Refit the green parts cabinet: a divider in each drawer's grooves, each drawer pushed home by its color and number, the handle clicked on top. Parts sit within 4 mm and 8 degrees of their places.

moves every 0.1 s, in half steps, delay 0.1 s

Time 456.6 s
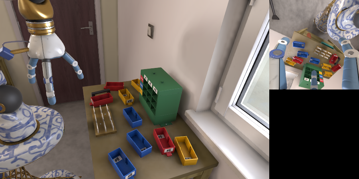C533 R447573354500600499475501597142t500418647i571541647m429541647e368523374

hold
R504510511500508500500t500506500i495497500m505497500
R511526525500522500500t500512500i490494500m510494500
R518546543500538500500i490494500m510494500
R524564559500550500500t500509499i491495499m509495499
R527574569500558500500t500506500i491495500m509495500
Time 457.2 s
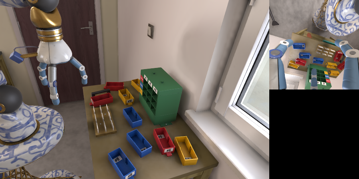C533 R450582363500600499499501600122t500430647i560534647m440534647e370523376

R528578571500562500500t500506500i490495500m510495500
R530578572501562498500t500506500i490494500m510494500
R530578572501562498500t500507500i490494500m510494500
R530576572503562499500t500507500i490494500m510494500
R529578574503562499500t500508500i490494500m510494500
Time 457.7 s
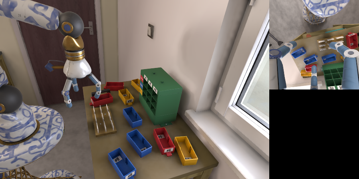C533 R459605384500600499558501581091t500442647i544525647m456525647e379522379

R529578574501562498500t500508500i490494500m510494500
R530578572501562498500t500509500i490494500m510494500
R530576570501562498500t500509500i489494500m511494500
R529574567503560499500t500509500i489494500m511494500
R524560559503550499500t500512500i489494500m511494500
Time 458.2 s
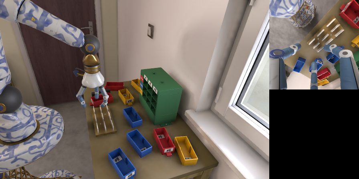C533 R467625402499600500592501539059t500455647i529517647m471517647e396523383

R517546545501538498500t500512500i489494500m511494500
R510526526501522498500t500512500i489493500m511494500
R504510511t500512500i490494500m510494500
Rt500512500i495497500m505497500
Rt500512500i496498500m504498500
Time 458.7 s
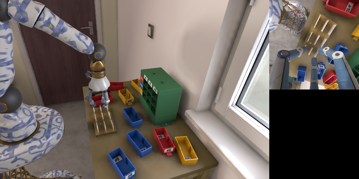C533 R468630407500600500597500526027t500474647i516509647m484510647e402524385

Rt500505500i497498499m503498499
Rt500510496i484491492m516491492 B501500505
R500500500t500504500i499500500m501499500 B503499514
Rt500507498i494496497m506496497 B504499521
Rt500512495i489494493m511494493 B503499518
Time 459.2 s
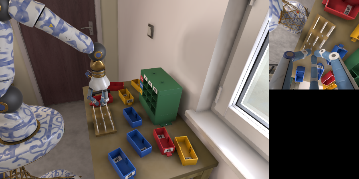C533 R468630411500600500596500529010t500483646i510506645m490506645e403524386

Rt500499501i504502502m496502502
Rt500497502i508505503m492505503
hold
Ri505503502m495503502
Rm498501501
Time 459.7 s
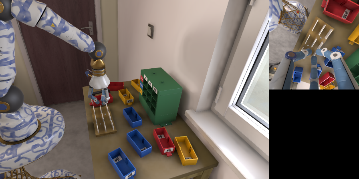C533 R468630412500600500595500531018t500483646i515508647m485508647e403524387

hold
hold
R502518501
R504538502
R504554500499500502500
R504560500
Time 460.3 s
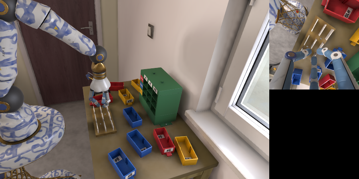C533 R469639412499600500595501531018t500483646i515508647m485508647e408526388

R503552499
R502536501
R500518500
R500508500
hold
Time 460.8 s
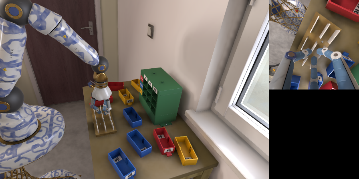C533 R469646412499600500595501531018t500483646i515508647m485508647e413528390

hold
hold
R500514500
R501528498501500498500
R501530498
R499524497
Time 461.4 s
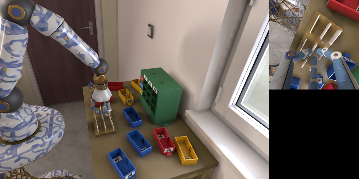C533 R469650412500600500595500531018t500483646i515508647m485508647e416529391

R498514499
R500506500
R500502500
hold
hold
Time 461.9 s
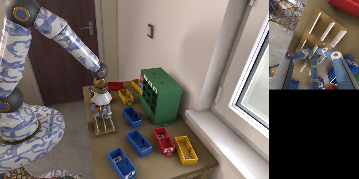C533 R469653412500600500595500531018t500483646i515508647m485508647e417530391

hold
R500502500503500499500t500504500i495498500m504498500
hold
R500502500503500499500i495497500m505497500
Rt500504501i495497500m505497500
Rt500504501i495497500m505497500
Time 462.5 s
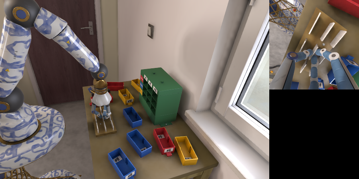C533 R469653412501600502595499531007t500488647i509506647m490506647e417530391

R498496499t500505500i495497500m505497500
R498478499t500500499i499499499m505497499
R500456500500502500500t500506497i495496496m505496496
R510432502500510500500t500511494i488492492m511493492
R523424503500524500500t500517491i482489487m516490488
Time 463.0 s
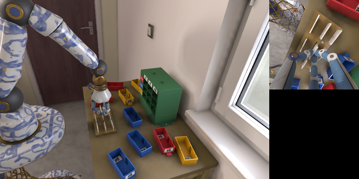C533 R470642412501600502597498526001t500490647i506504646m494504646e412527389

R540448502503546499500t500517491i482488487m517489488
R557480503505564498500m516489488
R567498506507572499500
R567500506507574499500
R565500507507572499500
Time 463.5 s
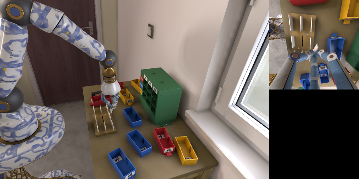C533 R484638413504600505596498473000t500491646i506504646m494504646e417529391

R565500507507572499500
R566502505507574499500
R566502505510572498500
R561504505509568500500
R553510504507560499500
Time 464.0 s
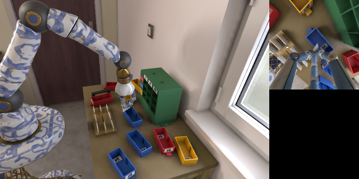C533 R503639415508599508555502417000t500491646i506504646m494504646e427535395

R536520503504538500500
R516526503503518499500
R504520500i484488488m515488488
R500510500
hold
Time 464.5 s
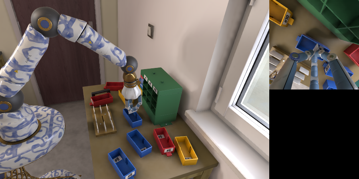C533 R506643415510599509544503410000t500491647i506504646m494504646e431539397

hold
hold
R498502499497500501500
R496504498492498503500
R496506498
R498508499i485487488
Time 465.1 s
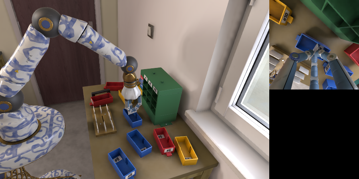C533 R506644415509599505545501411000t500491647i506504646m494504646e431539399

R496510498
R495510498499500502500
R500512500496500509500
R505518502491500516500i482489487m517490487
R508530506487500514500
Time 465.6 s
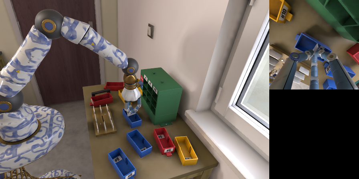C533 R506648415501600501545500411000t500491647i506504646m494504646e435542401

R505538504482500505500
R501534503478502495500t500515491m517489488
R500526504474502489500
R499516502482500492500
hold
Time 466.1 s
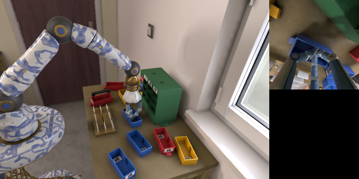C533 R506654415505599484544484412000t500492646i505505646m494505646e436547410

hold
R500504500i483488488
R500502500t500509495i489492492m511492492
Rt500499499i500498498m500498498
R500498500t500492500i508503500m492503500
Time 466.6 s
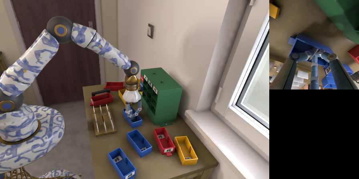C533 R506654415505599484544484412001t500491646i506505646m494505646e436547410

R500490500t500492501i509503501m491503501
R500480500t500492501m492503501
R500470500t500497501i505502501
R498466505501500498500
R486476527503500497500t500501500
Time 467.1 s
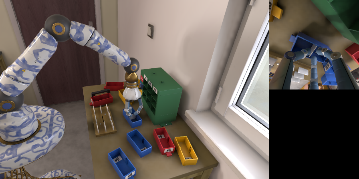C533 R506649416505599484544484412018t500482647i514508647m485508646e434545410

R472490549505500498500
R469504556505500498500
R474510550505502498500
R485514530
R493514512501500498500
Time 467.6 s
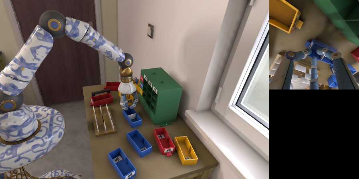C533 R500649427507599488543486411019t500483647i515509647m485509646e429543413

hold
hold
hold
hold
R499510502502498501500t500505500i496498500m504498500
R500520504
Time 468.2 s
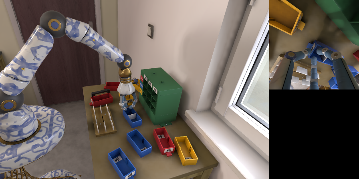C533 R499650428508599489543486411019t500483647i515509647m485509646e430544413

R501518503t500505500i496497500m504498500
R500512500t500505500i495497500m504498500
Rt500505500i496497500m504498500
R500504500t500500499i496497500m503497500
Rt500499499i500500499m503497500
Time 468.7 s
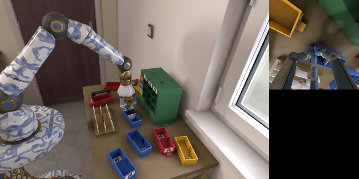C533 R499654428508599489544487411005t500490647i509506647m491506647e431545414

R500494500i501500500m504497500
R500472500m504497500
R500446500499496502500t500511495i486491492m513492491
R493422501498484504500t500522487i472483479m525485478
R488412503500468504500t500530479i464479465m533480465
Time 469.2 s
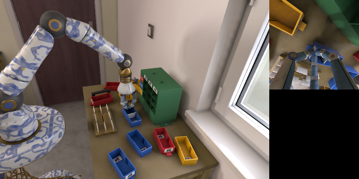C533 R499646428507599489546487412001t500489646i507505646m495504647e427541411

R482428507503448508500i466480466
R478454510501434512500
R475470511501428512500
R474472510504426511500
R473472508505424509500t500527481
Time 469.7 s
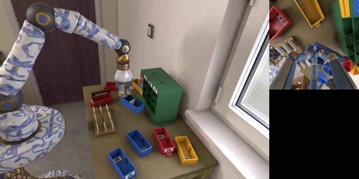C533 R494632431504600494585493448000t500491645i505504645m496503645e422535404

R474472508505424509500
R477472512506426507500
R485474513506432507500
R505480513505452504500
R525488513503474503500
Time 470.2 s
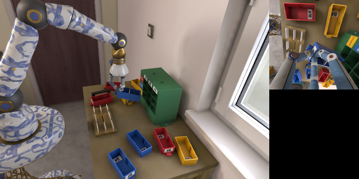C533 R489624434499600500599501513000t500491645i505504645m496503645e421533399

R524496510502488501500
R511500505
R502498501
hold
hold
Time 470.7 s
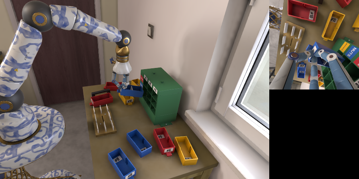C533 R492624436499600501598501519000t500491645i505504645m496503645e424535400

hold
R506500501502498496500
R512500503503496493500
R514500504
R511498505502498496500
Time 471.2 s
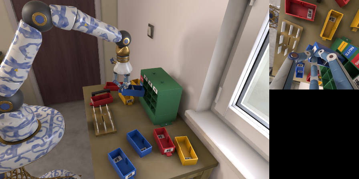C533 R494624436502600502598498520000t500491645i505504645m496503645e424535400

R508494508502496496500
R503492508501494494500
R508502501502490490500
R518514493505488485500
R531522489504486480500i467480467
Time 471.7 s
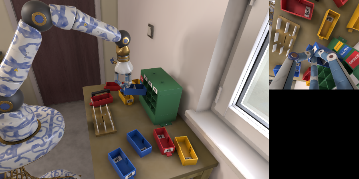C533 R498625436511599505595488528000t500490645i505504645m495503645e423534399

R539524495505488478500
R553518508505492485500
R563506515
R546502514
hold
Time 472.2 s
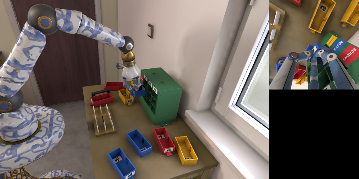C533 R510628439518598507593480532000t500490645i505503645m495503645e429538401

R500498500
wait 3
R500500500t500515492i481489486m518489486
R502498501t500499500i499500500m501500500
Ri501500500m499500500
R502496501t500499500i501501500m499501500
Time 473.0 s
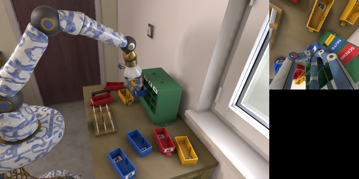C533 R510628439519598507592480532001t500488646i506504646m494504646e429538401

R500488500t500499499i501500499m499501499
R498480499t500499499i502501499m499501499
R495474498t500498499
R487474494501502498500m499500500
R467490490t500499501i503502501m495502501
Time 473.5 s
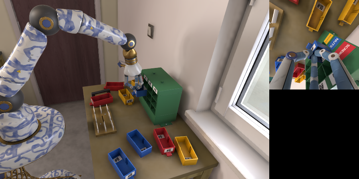C533 R509623438520598508593479532007t500486645i509506645m492505646e427536400

R448514484501502498500t500500501i504502501
R454548484501502498500t500500501
R474570489501504498500
R501554498502502496500m499501500
R525520509501500492500
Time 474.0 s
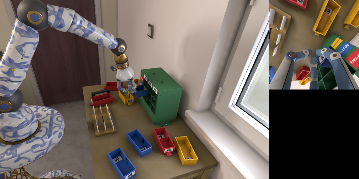C533 R502634436522597508593476529013t500485646i512508646m488507647e423534399

R556502518503500488500
R578500526504500486500
R569502522505500489500m499501500
R540502513503500493500
R517500505i501503501
